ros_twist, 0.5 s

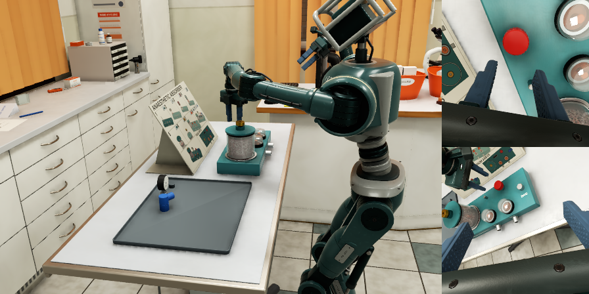R 286 -315 333, 67 32 -67, 4 -92 -39, 110. L 515 -89 137, 0 -1 -100, -93 37 0, 44. Base. Camera -91 1487 659, 37 -86 -35, -93 -38 -4

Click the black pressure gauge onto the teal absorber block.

right_twist: {linear: {x: 0.000, y: 0.000, z: 0.000}, angular: {x: 0.00, y: 0.00, z: 0.00}}
right_gripper: {position: 0.110}
left_twist: {linear: {x: 0.023, y: 0.148, z: 0.038}, angular: {x: -0.09, y: -0.01, z: 0.68}}
left_gripper: {position: 0.044}
cmd_vel: {linear: {x: 0.000, y: 0.000}, angular: {z: 0.000}}
